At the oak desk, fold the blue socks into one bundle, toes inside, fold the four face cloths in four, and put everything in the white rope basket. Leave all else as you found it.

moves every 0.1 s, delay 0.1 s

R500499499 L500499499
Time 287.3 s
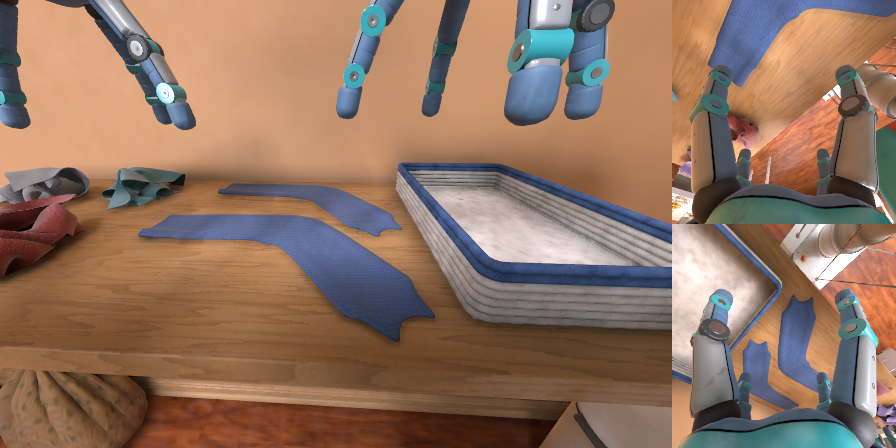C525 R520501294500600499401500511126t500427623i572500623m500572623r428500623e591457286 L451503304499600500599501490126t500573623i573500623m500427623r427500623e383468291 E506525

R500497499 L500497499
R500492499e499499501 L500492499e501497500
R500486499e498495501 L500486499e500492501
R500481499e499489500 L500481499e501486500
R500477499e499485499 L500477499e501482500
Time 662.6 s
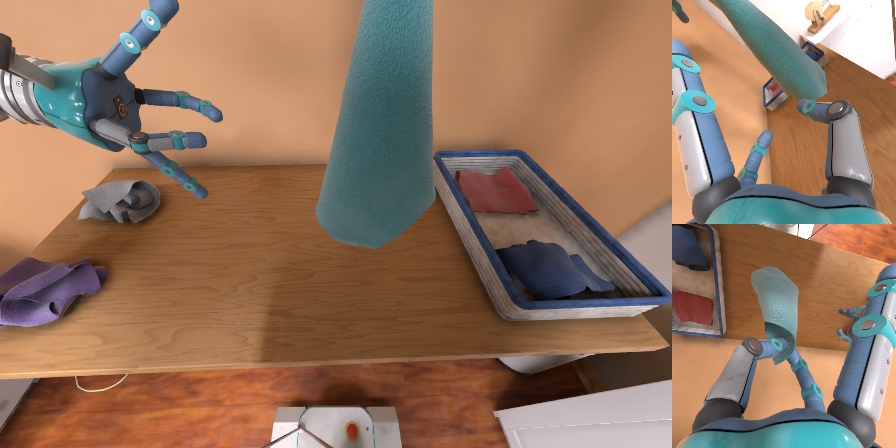C548 R510493310490600500414491550000t500495621i598500606m500509622r403500607e581422285 L462533312596526505505500400043t500528623i598500607m500472623r401500606e375520246 E500548

R499498498501484499500 L502499499500499500500
R499498498501484499500 L502500499
R500499498501483499500e499502501 L502500499500499500500
R499499497502483499500 L502500499
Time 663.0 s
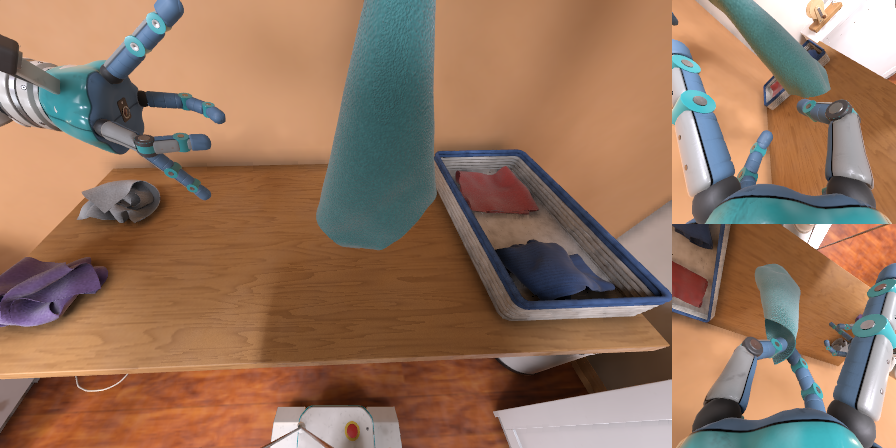C548 R510493309491600500404492526000t500495621i598500606m500509622r403500607e581424287 L463534312596526507507500400043t500528623i598500607m500472623r401500606e375520246 E500548

R499498497502484499500 L502500498500499500500
R499498497501484499500 L502500498
R499498498501483499500 L503501498500499500500
R499498498501483499500
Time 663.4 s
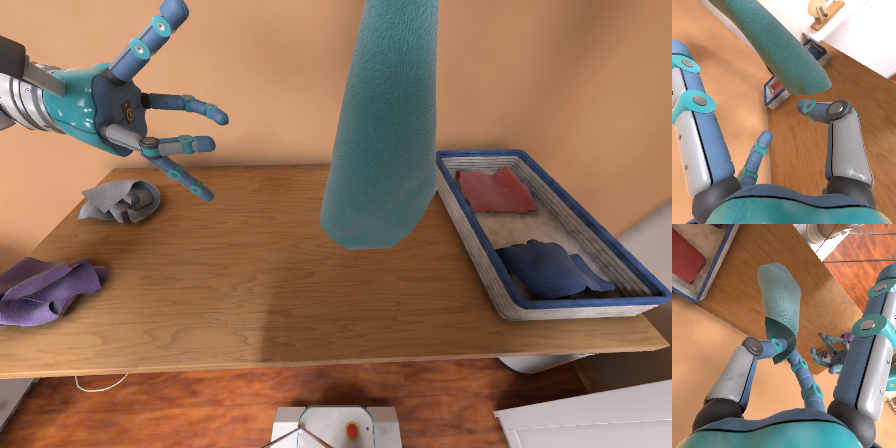C548 R509492308493600500400493501000t500495621i598500606m500509622r403500607e581425287 L464534312596526508508500400043t500528623i598500607m500472623r401500606e376521246 E500548

R500498497502484499500 L502500499500499500500
R500499497502484499500 L502500499500499500500
R499499498501485499500e499500500 L503501498500499500500
R499499498501487499500
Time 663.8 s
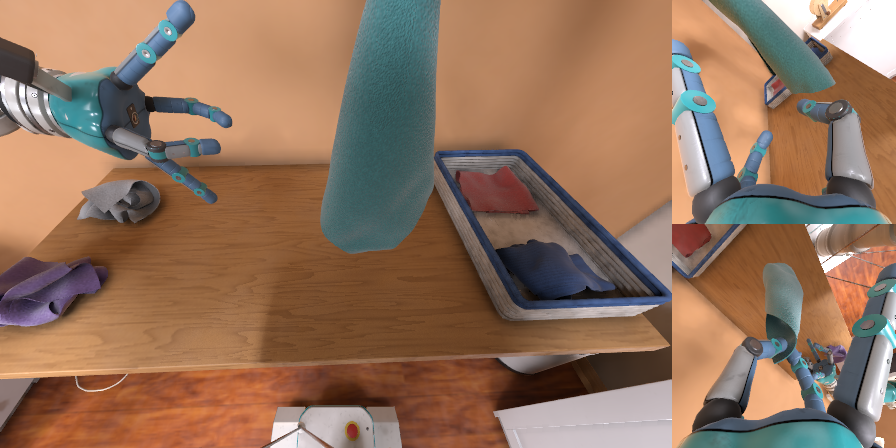C548 R509492308494600500403494476000t500495621i598500606m500509622r403500607e581427288 L465535312596526509510500400043t500528623i598500607m500472623r401500606e376521245 E500548

R499498498501490500500 L501500499
R500498498501493500500
L501499499500499500500
R500499499500499500500
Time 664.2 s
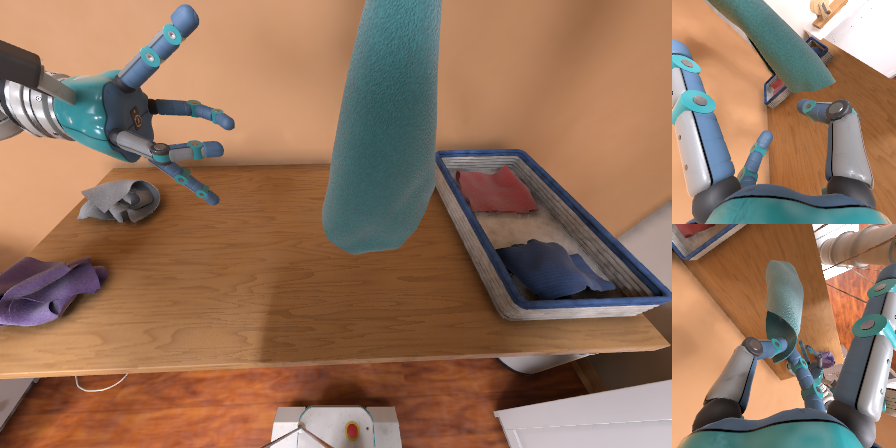C548 R509492307495600501407495463000t500495621i598500606m500509622r403500607e581427288 L465535312596526510510500401043t500528623i598500607m500472623r401500606e376521245 E500548

hold
hold
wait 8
R500499499500498500500 L501499499
R500499500500495499500 L502499499
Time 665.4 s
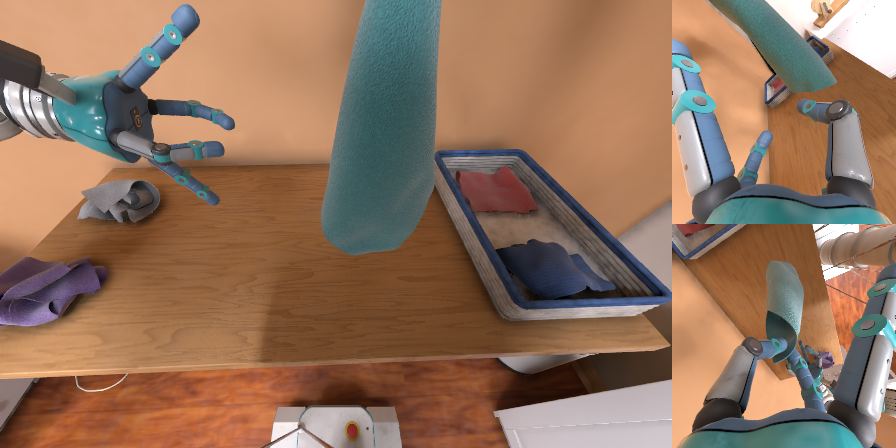C548 R509492307495600500407495463000t500495621i598500606m500509622r403500607e581427288 L465535312596526510511500401043t500528623i598500607m500472623r401500606e376522245 E500548

R499499500500493499500 L503498499
R498498500500491499500 L503498499
R498498501501489499500 L503499499
R498499501501488499500 L504499499
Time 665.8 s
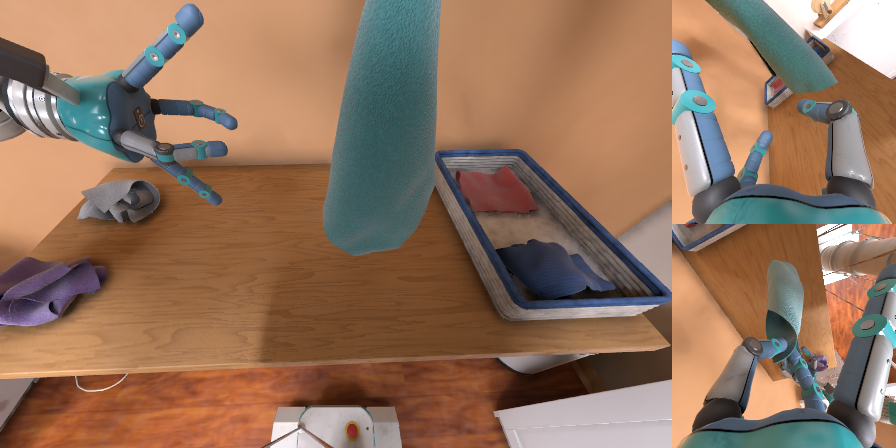C548 R508492308496600500412496454000t500495621i598500606m500509622r403500607e580428289 L466535312596526510511500401043t500528623i598500607m500472623r401500606e376522245 E500548

R498499501500488499500 L505499499
R498498501500487499500 L505499499
R498498501501487499500 L504500499
R498499500501488499500e496500501 L504500498
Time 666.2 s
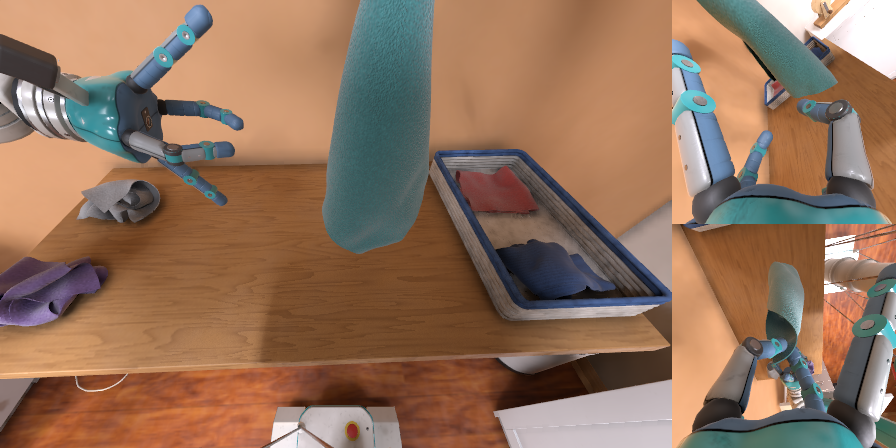C548 R508492309497600500422498438000t500495621i598500606m500509622r403500607e578430290 L468535312596526510511500401043t500528623i598500607m500472623r401500606e377522246 E500548

R498499500501488499500 L504499498
R498498501500488499500 L504499499
R499499501500488499500 L503499499
R499499501501490499500 L503499499
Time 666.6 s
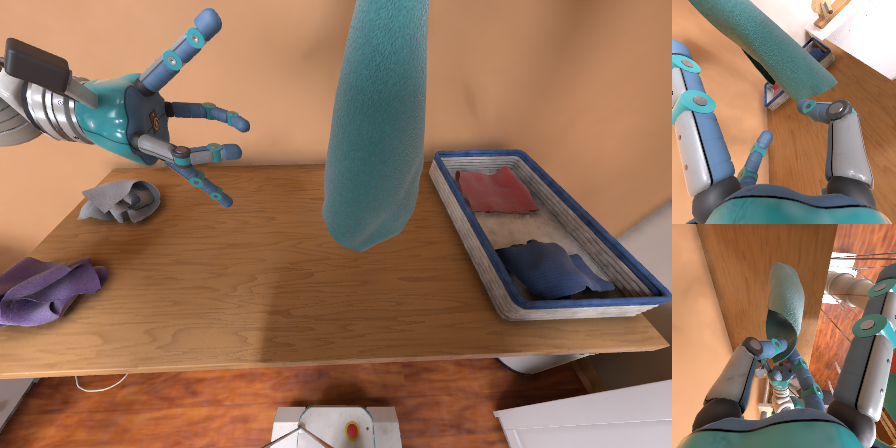C548 R507492309499600500435499424000t500495621i598500606m500509622r403500607e577430291 L470536311596526510511500401043t500528623i598500607m500472623r401500606e378523246 E500548

R499499500501492499500 L503499499
R499498499500494499500
hold
hold
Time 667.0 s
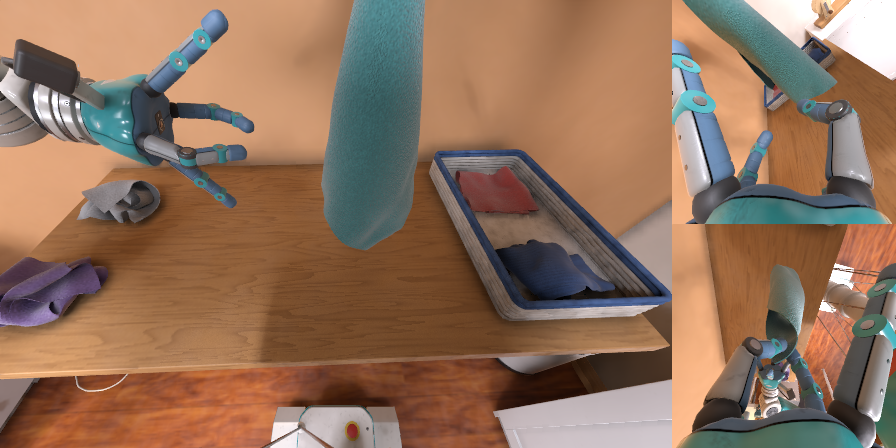C548 R506492310500600500445500416000t500495621i598500606m500509622r403500607e576431291 L471536311596526510511500401043t500528623i598500607m500472623r401500606e378523247 E500548

hold
hold
hold
hold
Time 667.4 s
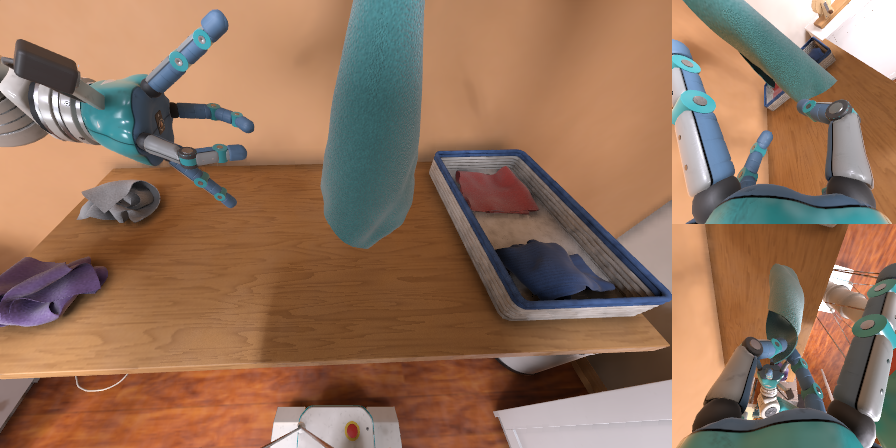C548 R506492310500600500446500416000t500495621i598500606m500509622r403500607e576431291 L471536311596526510511500401043t500528623i598500607m500472623r401500606e378523247 E500548

hold
hold
hold
R500499499
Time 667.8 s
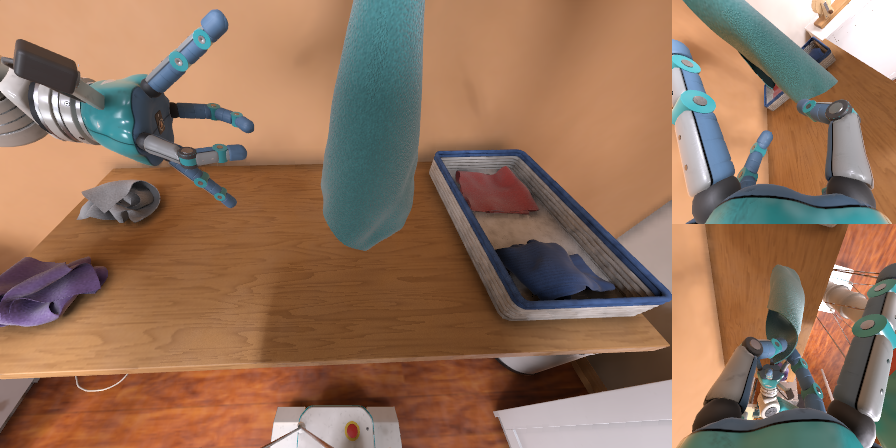C548 R506492310500600500446500416000t500495621i598500606m500509622r403500607e576431291 L471536311596526510511500401043t500528623i598500607m500472623r401500606e378523247 E500548

hold
hold
hold
hold
L504499502500502499500
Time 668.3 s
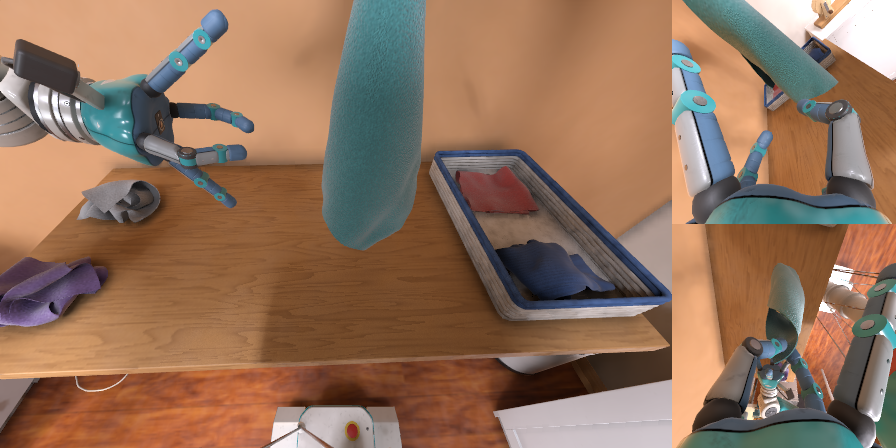C548 R506492310500600500445500416000t500495621i598500606m500509622r403500607e576431291 L471536311596526510511500401043t500528623i598500607m500472623r401500606e378523247 E500548

L509500506500503499500
L516501511500505499500
L521502515500506498500
L524501516500507497500
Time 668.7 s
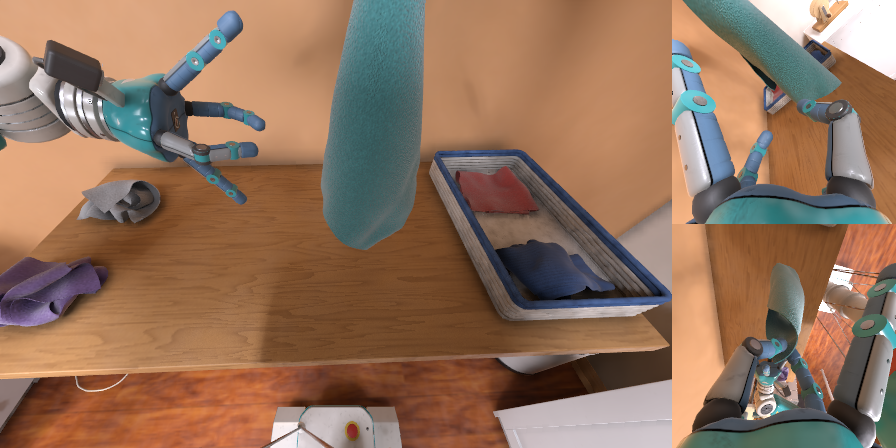C548 R506492310500600500445500416000t500495621i598500606m500509622r403500607e576431291 L475536314597525506506500400043t500528623i598500607m500472623r401500606e383524251 E500548

L522501515501507498500
L517501512501506499500
L511501508500504499500
L506500503
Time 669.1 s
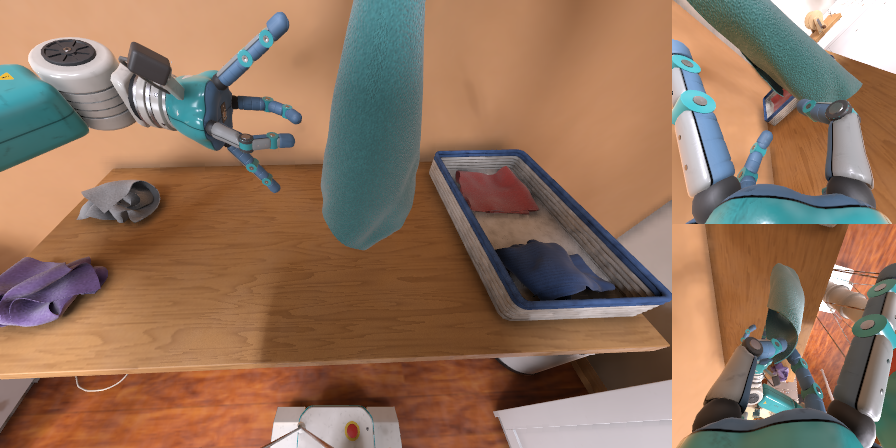C548 R506492310500600500445500416000t500495621i598500606m500509622r403500607e576431291 L484537321598522496496500400043t500528623i598500607m500472623r401500606e394525261 E500548

hold
hold
hold
Lt500492500m500503500
Lt500485502
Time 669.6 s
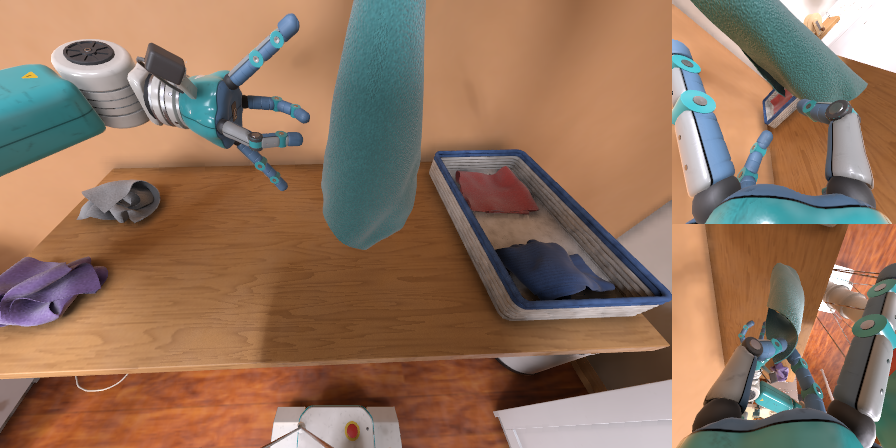C548 R506492310500600500445500416000t500495621i598500606m500509622r403500607e576431291 L485538322598521495495500400043t500528623i598500607m500472623r401500606e396525263 E500548

Lt500485501m500503500
Lt500487500
hold
Lt500496499
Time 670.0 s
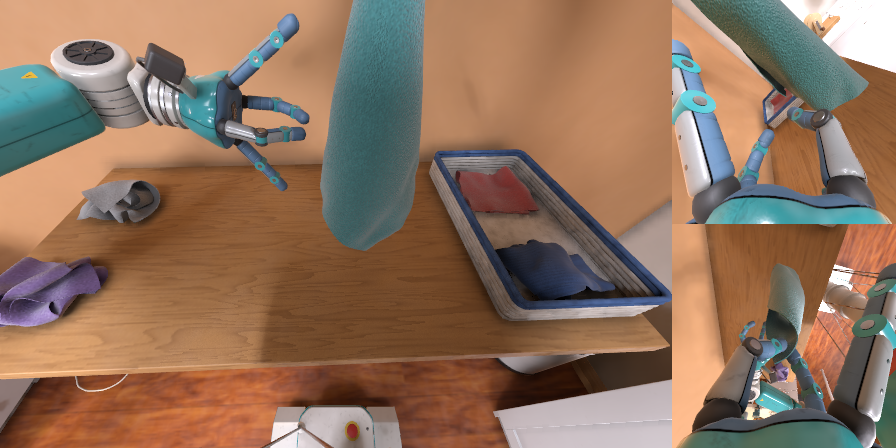C548 R506492310500600500445500416000t500495621i598500606m500509622r403500607e576431291 L485538322598521495495500400025t500512624i598500607m500475623r401500606e396525263 E500548

hold
hold
hold
R500498499500498500500
R500498499500496500500 L502499498500499499500
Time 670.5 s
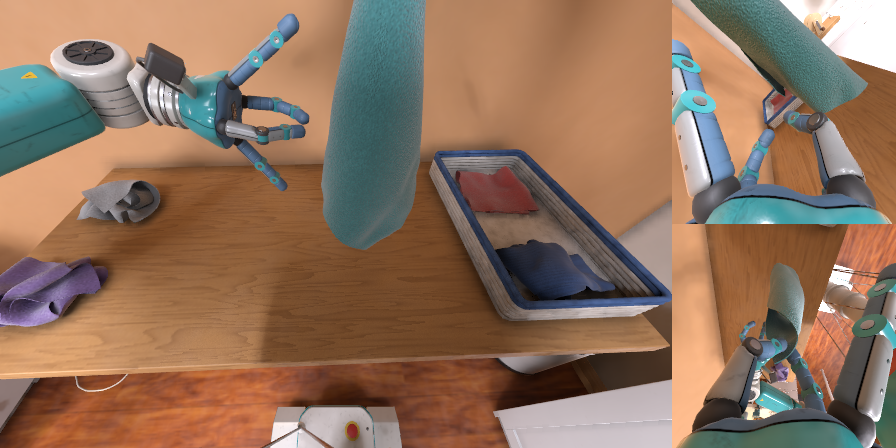C548 R506492310500600500446500416000t500495621i598500606m500509622r403500607e576431291 L485538322598521495495500400021t500508623i598500607m500475623r401500606e396525263 E500548

R500499499500494500500 L503499498
R500499499500492500500 L504499497500499499500
R500499499500491500500 L504499497500499498500
R500499499500490500500 L504499497500499498500
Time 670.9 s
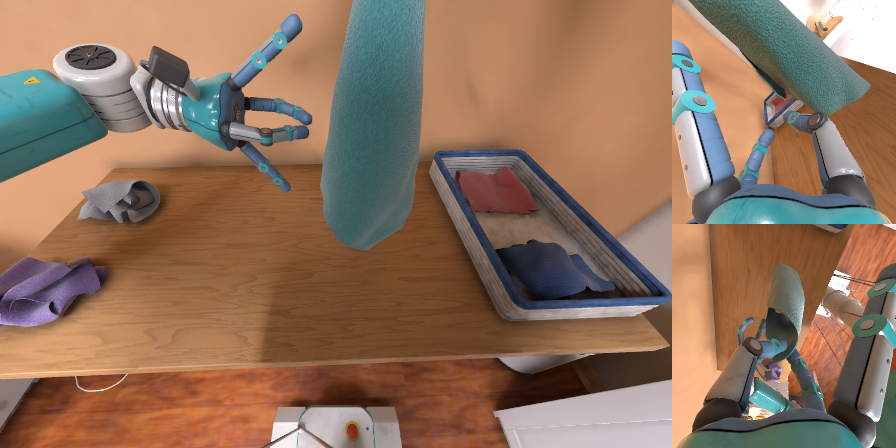C548 R506492310500600500455500411000t500495621i598500606m500509622r403500607e576432292 L487538321598520496496500400021t500508623i598500607m500475623r401500606e396526262 E500548

R500499499500489500500e500499499 L505499497500499498500
R500498499501489500500 L505499497500499499500
R500498499501490500500 L505499497500498499500
R500499498500490500500 L505499497500498498500
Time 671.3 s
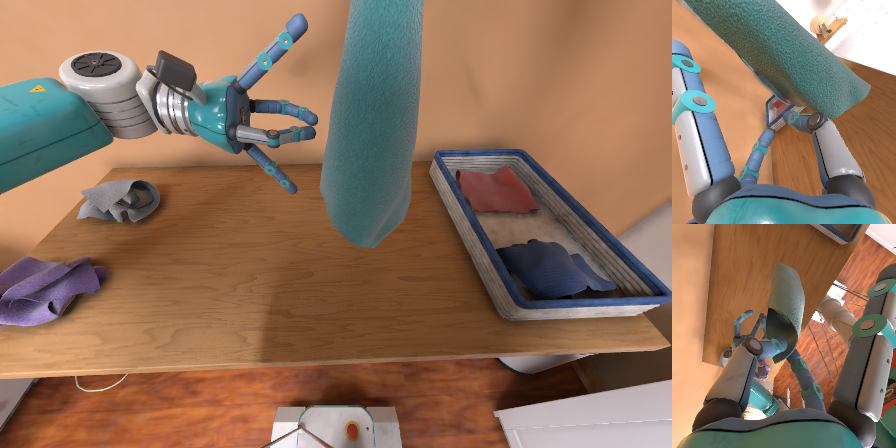C548 R506492310500600501471501404000t500495621i598500606m500509622r403500607e576432291 L489538320599517498498500400021t500508623i598500607m500475623r401500606e397527260 E500548

R500499499500490500500 L504499497500499498500
R500499499500491500500 L504499497
R500498499500494500500 L503499498500499499500
R500498499500496500500 L502499498
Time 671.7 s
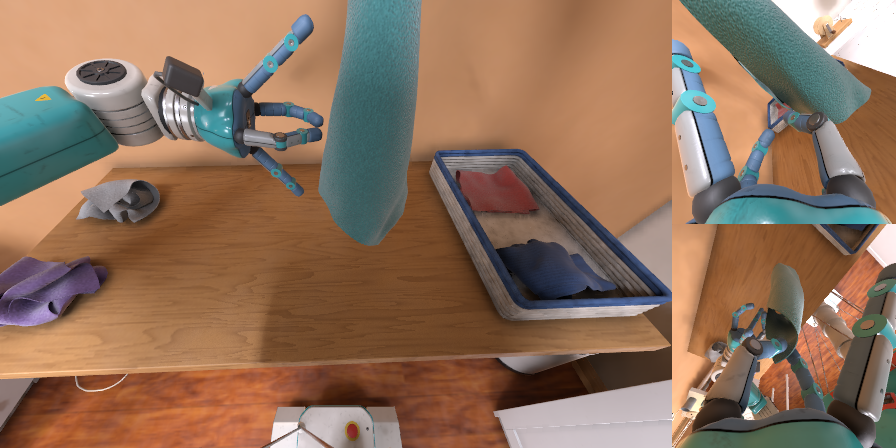C548 R506492310500600500483500401000t500495621i598500606m500509622r403500607e576433292 L491538319599515500500500400021t500508623i598500607m500475623r401500606e398529259 E500548

R500498499500497500500
hold
R500499499
hold
hold
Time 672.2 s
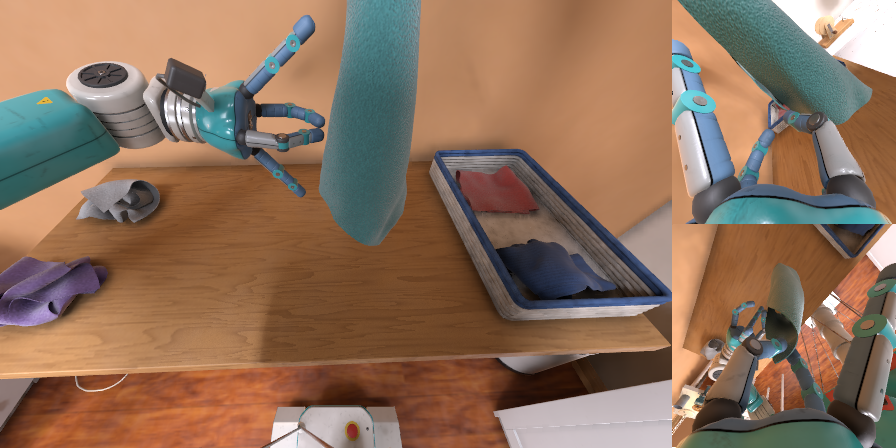C548 R506492310500600500486500401000t500495621i598500606m500509622r403500607e576434292 L491538319599514500500500400021t500508623i598500607m500475623r401500606e398529259 E500548

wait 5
L502499499
L504498499500500499500
L508498499
L510498499501500498500
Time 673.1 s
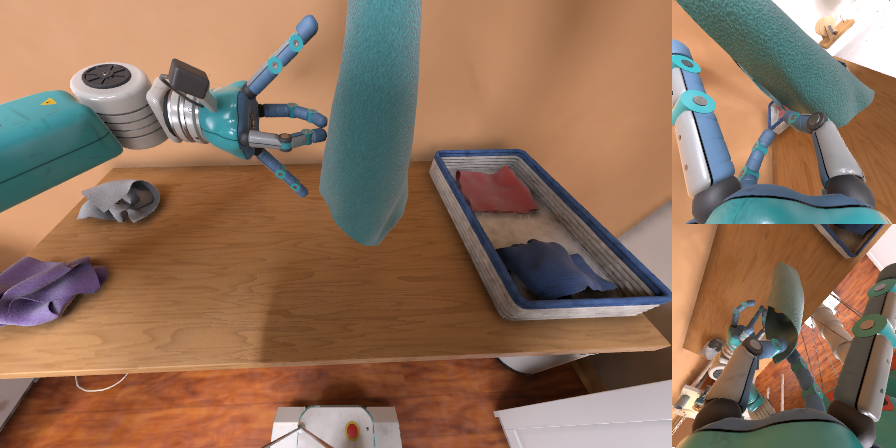C548 R506492310500600500486500401000t500495621i598500606m500509622r403500607e576434292 L492538319599514500500500400021t500508623i598500607m500475623r401500606e399529259 E500548

L511498499501500498500
L511498499500500498500
L511498499
L511498500500500499500
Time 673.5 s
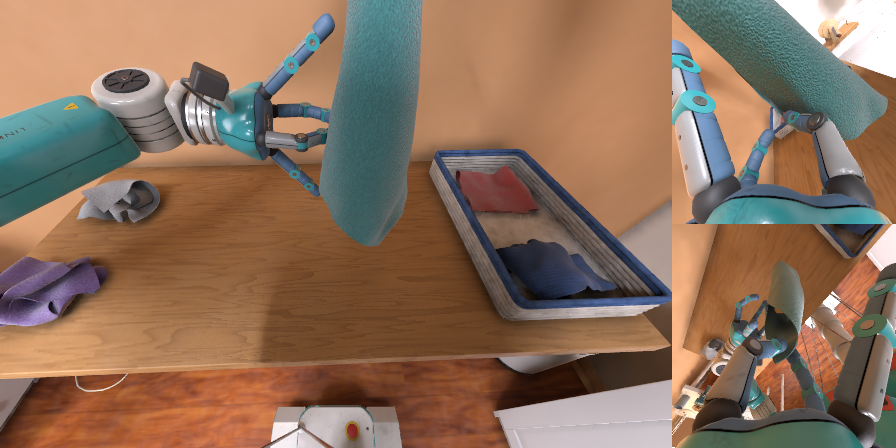C548 R506492310500600500486500401000t500495621i598500606m500509622r403500607e576434292 L497538319599511500500500400021t500508623i598500607m500475623r401500606e402530260 E500548

L511498501500500499500
L511499501500500499500
L508499501500500499500
L505499500
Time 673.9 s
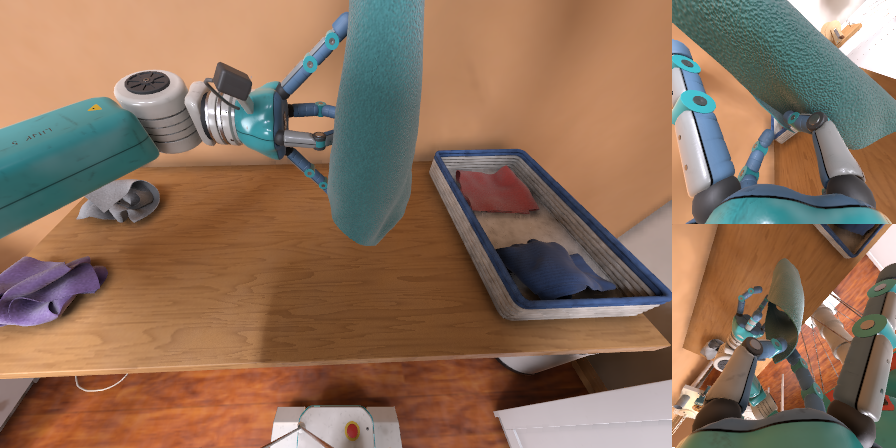C548 R506492310500600500486500401000t500495621i598500606m500509622r403500607e576434292 L502538320600509500500500400021t500508623i598500607m500475623r401500606e406531261 E500548

hold
hold
hold
hold
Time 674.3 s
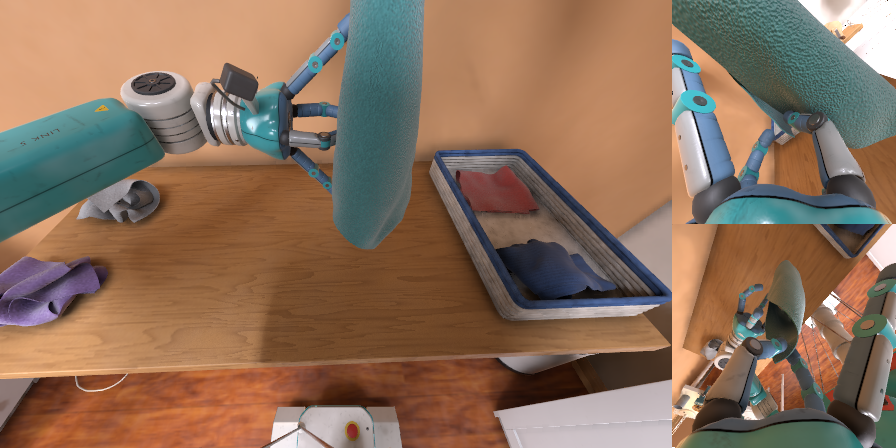C548 R506492310500600500486500401000t500495621i598500606m500509622r403500607e576434292 L502538320600509500500500400021t500508623i598500607m500475623r401500606e407531261 E500548

hold
hold
hold
hold
